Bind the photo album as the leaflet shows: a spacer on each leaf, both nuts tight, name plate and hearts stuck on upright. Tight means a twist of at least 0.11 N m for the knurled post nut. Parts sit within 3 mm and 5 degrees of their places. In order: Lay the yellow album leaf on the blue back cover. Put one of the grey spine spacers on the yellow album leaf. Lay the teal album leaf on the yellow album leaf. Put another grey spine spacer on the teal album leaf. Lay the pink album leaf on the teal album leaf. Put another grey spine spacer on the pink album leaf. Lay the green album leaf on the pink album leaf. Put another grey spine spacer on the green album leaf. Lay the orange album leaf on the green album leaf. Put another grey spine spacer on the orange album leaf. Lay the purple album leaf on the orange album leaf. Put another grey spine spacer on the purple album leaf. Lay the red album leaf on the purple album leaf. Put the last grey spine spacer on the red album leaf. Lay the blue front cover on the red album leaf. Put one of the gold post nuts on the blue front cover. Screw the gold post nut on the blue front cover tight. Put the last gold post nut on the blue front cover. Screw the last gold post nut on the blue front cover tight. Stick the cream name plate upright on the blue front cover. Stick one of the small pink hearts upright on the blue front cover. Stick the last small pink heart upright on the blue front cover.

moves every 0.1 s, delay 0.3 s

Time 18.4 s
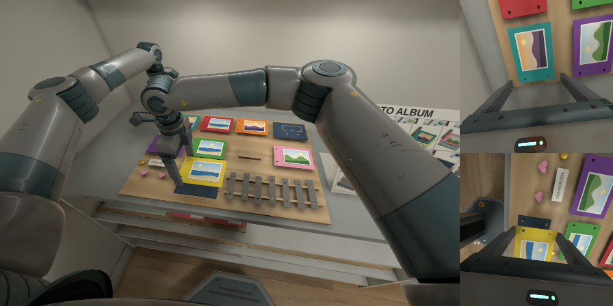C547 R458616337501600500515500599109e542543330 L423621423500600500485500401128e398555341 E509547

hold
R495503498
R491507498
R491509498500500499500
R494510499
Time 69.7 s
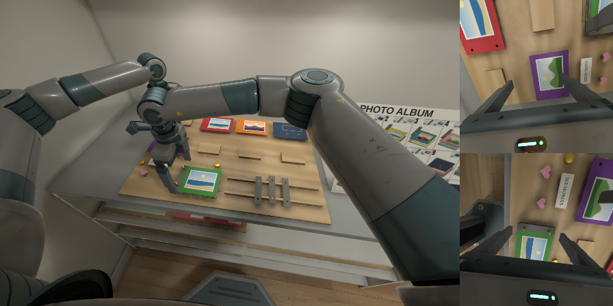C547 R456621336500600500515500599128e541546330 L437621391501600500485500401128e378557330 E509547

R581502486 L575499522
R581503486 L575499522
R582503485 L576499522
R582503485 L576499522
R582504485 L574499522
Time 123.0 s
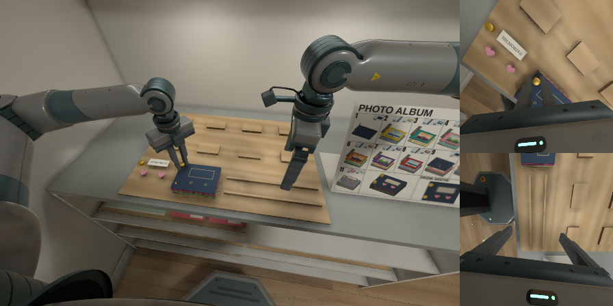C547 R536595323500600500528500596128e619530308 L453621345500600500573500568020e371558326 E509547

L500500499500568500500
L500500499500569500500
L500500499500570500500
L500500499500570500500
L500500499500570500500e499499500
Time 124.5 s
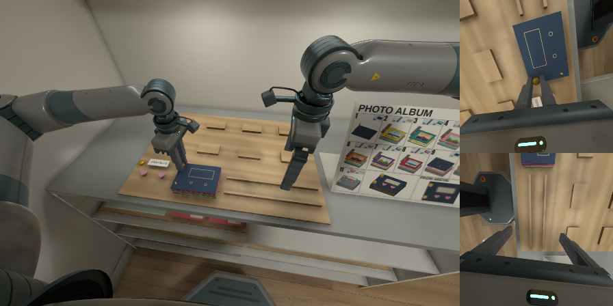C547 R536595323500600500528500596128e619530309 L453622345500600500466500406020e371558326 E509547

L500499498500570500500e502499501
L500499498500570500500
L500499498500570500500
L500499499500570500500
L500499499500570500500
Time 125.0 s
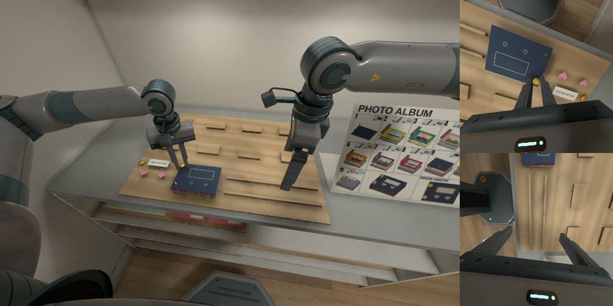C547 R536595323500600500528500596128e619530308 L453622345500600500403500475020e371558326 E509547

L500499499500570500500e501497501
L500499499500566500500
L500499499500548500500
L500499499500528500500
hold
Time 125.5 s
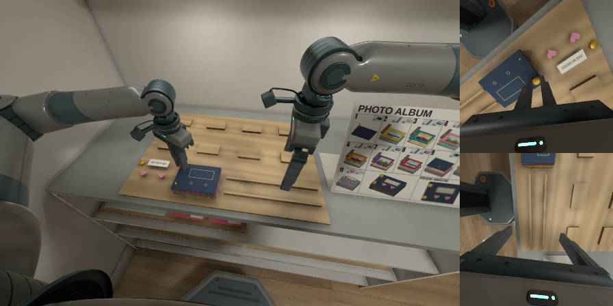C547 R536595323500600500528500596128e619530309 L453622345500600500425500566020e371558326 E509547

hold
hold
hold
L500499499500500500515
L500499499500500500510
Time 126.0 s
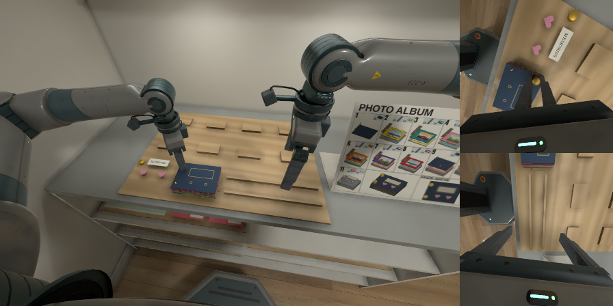C547 R536594323500600500528500596128e619529308 L453621345500600500459500591020e371557326 E509547

hold
L500499499
L500499499500496500500
L500499499500477500500
L500499499500455500500
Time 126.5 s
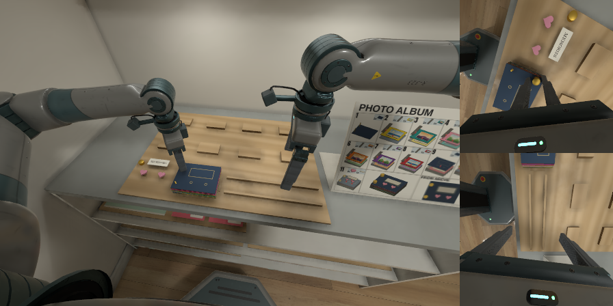C547 R536594323500600500528500596128e619530308 L453621345500600500459500591030e371557326 E509547

L500499499500438500500
L500499499500430500500
L501499499500427500500e501498501
L501499499500426501500
L501499499500426501500
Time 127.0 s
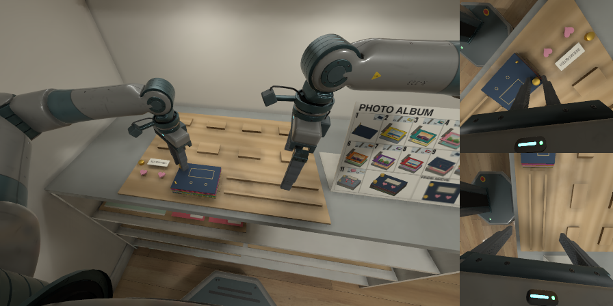C547 R536594323500600500528500596128e619530308 L453621345500600500422500562030e371557326 E509547

L501499499500426500500
L500499499500426500500
L500499499500426500500
L500499499500426500500
L500499499500426500500e500499500
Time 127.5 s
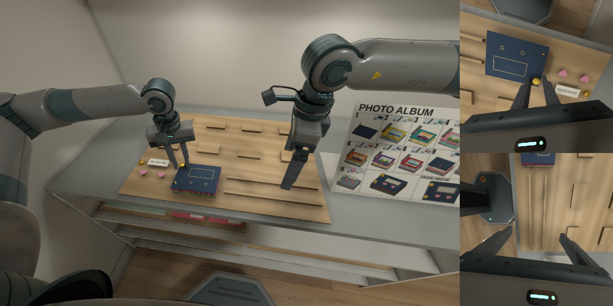C547 R536594323500600500528500596128e619529308 L453621345500600500406500465030e371557326 E509547

L500499499500426500500
L501499499500426500500
L501500499500426500500
L501499499500426500500
L500499499500426500500e501500501
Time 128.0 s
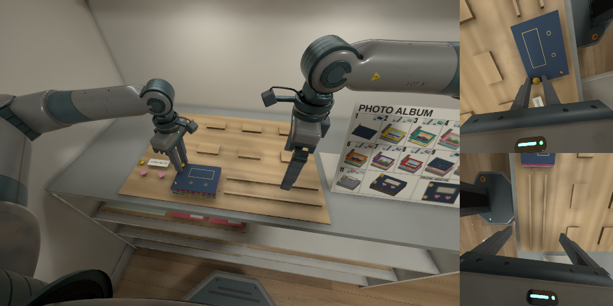C547 R536595323500600500528500596128e619530308 L453622345501600500481500402030e370558326 E509547

L500499499500426500500
L500499499499426500500
L500499499499426500500
L501499499500426500500e503500502
L501499499500426500500
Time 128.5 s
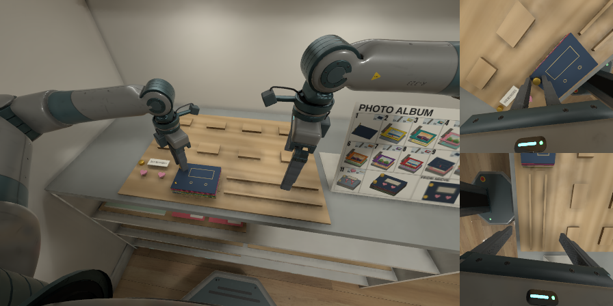C547 R536594323500600500528500596128e619530308 L453621345500600501567500426030e371558326 E509547

L501499499500426500500
L500499499500425500500
L500499499500425500500e502501501
L500499499500426500500
L500499499500426500500
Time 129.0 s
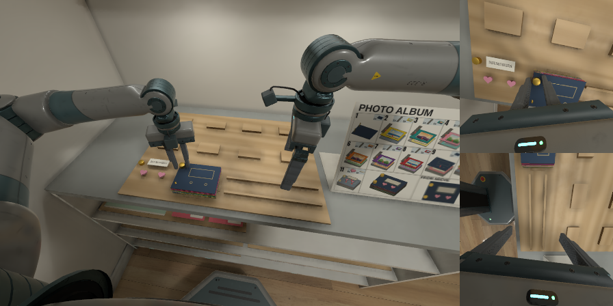C547 R536594323500600500528500596128e619530308 L453621345500600500598500519030e371558326 E509547

L501499498500430500500
L501499499500449500500e501500501
L501499499500471500500
L500499499
L500499499501496500484
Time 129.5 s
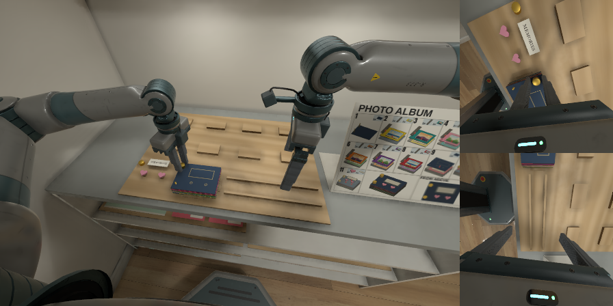C547 R536595323500600500528500596128e619530309 L453622345500600500527500596030e371559326 E509547

hold
hold
L500499499500500500500
L500499499500504500492
L500499499500523500500
L500499499500545500500
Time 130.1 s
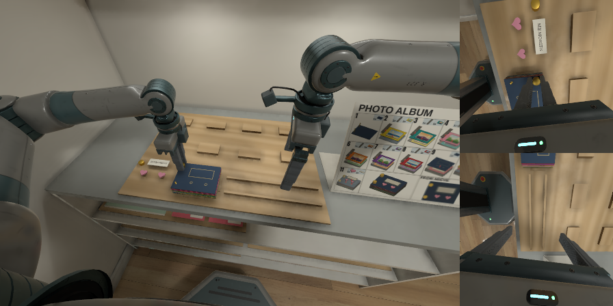C547 R536595323500600500528500596128e619530308 L453622345500600500510500599020e371559326 E509547

L500499499500561500500
L500499499500569500500e499497500
L500499499500572500500
L500499499500574500500
L500499499500574500500
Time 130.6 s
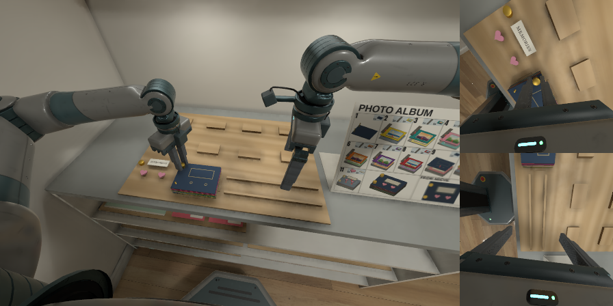C547 R536595323500600500528500596128e619530308 L453622345500600500555500584020e371559326 E509547

L500499499500574500500
L500499499500574500500
L500499499500574500500e502499501
L500499499500575500500
L500499499500575500500
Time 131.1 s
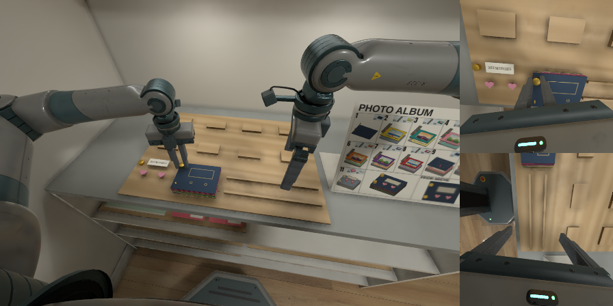C547 R536594323500600500528500596128e619530308 L453621345500600500600500498020e371558326 E509547

L500499499500574500500
L500499499500574500500e501497501
L500499499500574500500
L500499499500574500500
L499499499500574500500
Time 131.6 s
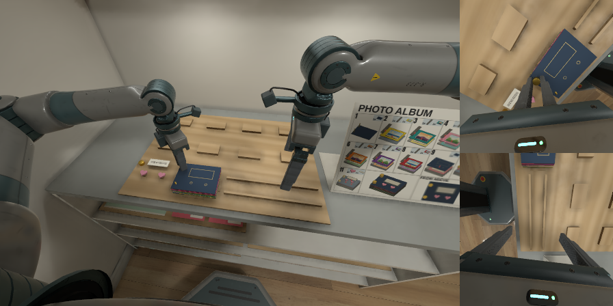C547 R536595323500600500528500596128e619530309 L453622345500600500549500413020e371559326 E509547

L499499499500574500500
L499499499500574500500
L500499499500574500500e501498501
L500499499500574500500
L500499499500574500500
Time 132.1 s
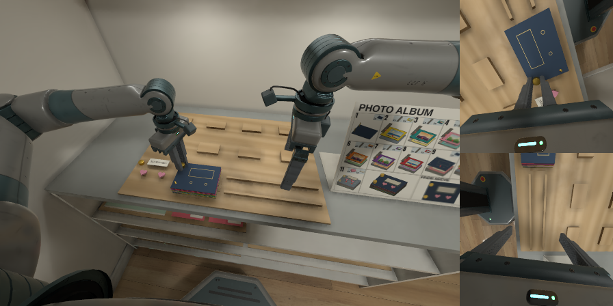C547 R536594323500600500528500596128e619530308 L453621345500600500451500413020e371558326 E509547

L500499499500575500500
L500499499500575500500
L500499499500574500500e501498501
L500499499500574500500
L500499499500574500500
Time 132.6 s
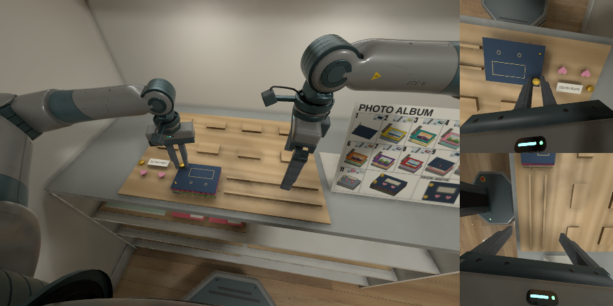C547 R536594323500600500528500596128e619530308 L453621345500600500401500487020e371558326 E509547

L500499499500571500500
L500499499500552500500
hold
hold
hold
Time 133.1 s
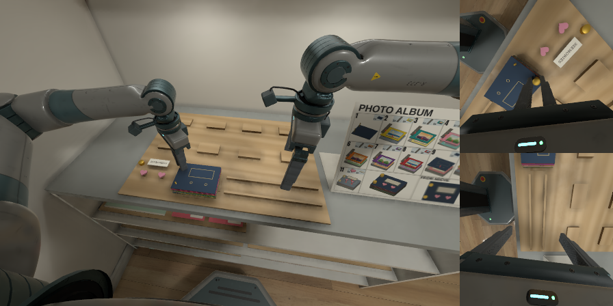C547 R536595323500600500528500596128e619530308 L453622345500600500437500578020e371557326 E509547

hold
hold
L500499499500500500514
L500499499500500500510
hold
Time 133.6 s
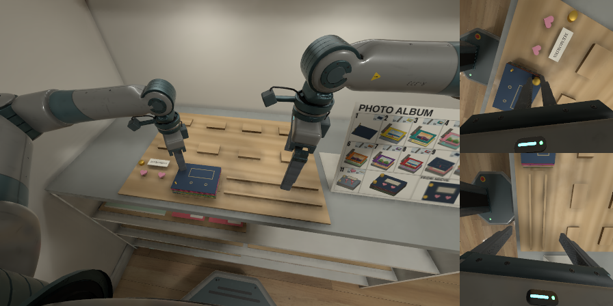C547 R536595323500600500528500596128e619530308 L453622345500600500459500591020e371558326 E509547

hold
L501499499500496500500
L501499499500477500500
L501499499500455500500e501499501
L500499499500439500500
L500499499500431500500
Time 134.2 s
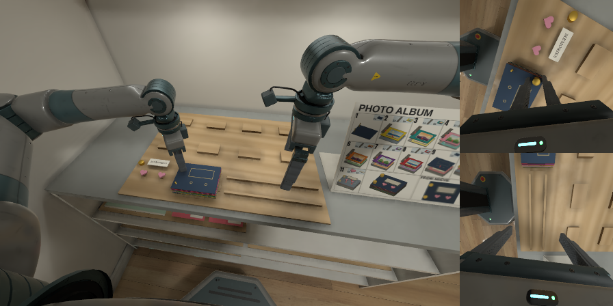C547 R536595323500600500528500596128e619530308 L453622345500600500458500591030e371558326 E509547

L500499499501428500500
L500499499500426500500e500500500
L500499499500426500500
L501499499500426500500
L501499499500426500500
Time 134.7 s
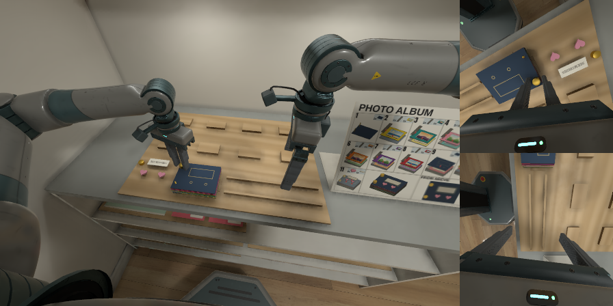C547 R536594323500600500528500596128e619530308 L453621345500600500407500536030e371558326 E509547

L501499499500426500500
L500499499500426500500e502498501
L500499499500426501500
L500499499500426500500
L501499499500425500500
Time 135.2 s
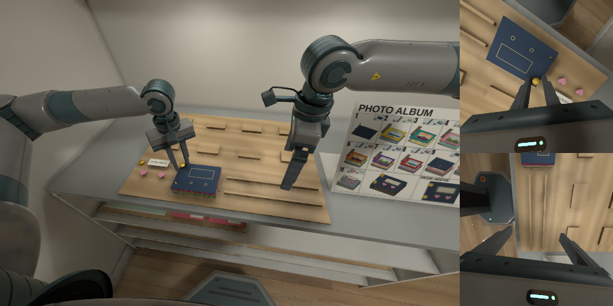C547 R536595323500600500528500596128e619530308 L453622345500600500415500447030e371558326 E509547

L500499499500425500500
L500499499500426500500
L500499499500426500500e501499501
L501499499500426500500
L501499499500426500500
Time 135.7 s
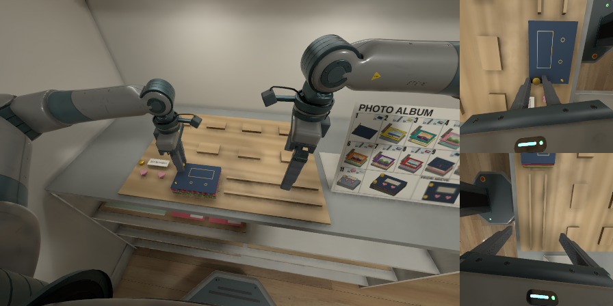C547 R536594323500600500528500596128e619530308 L453621345500600500512500401030e371558326 E509547

L501499499500426500500
L500499499500426500500
L500499499500426500500
L500499499500426499500e501499500
L501499499500426499500
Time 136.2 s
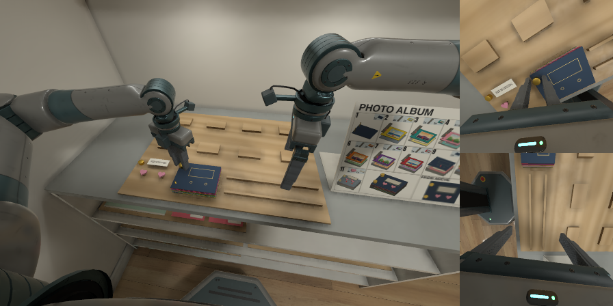C547 R536594323500600500528500596128e619529308 L453621345500600500586500450030e371558326 E509547

L500499499500426500500
L500499499500426500500
L500499499500426500500
L501499499500429500500
L501499499500448500500
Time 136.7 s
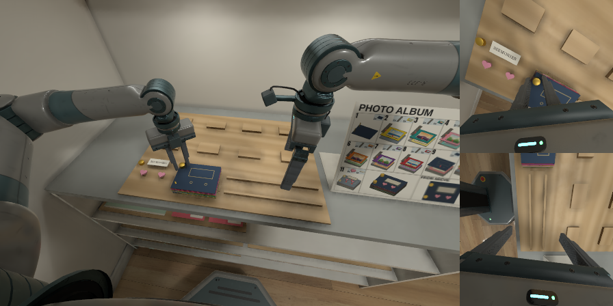C547 R536594323500600500528500596128e619530308 L453621345500600500588500548030e371558326 E509547

hold
hold
L500499499500496500483
hold
hold
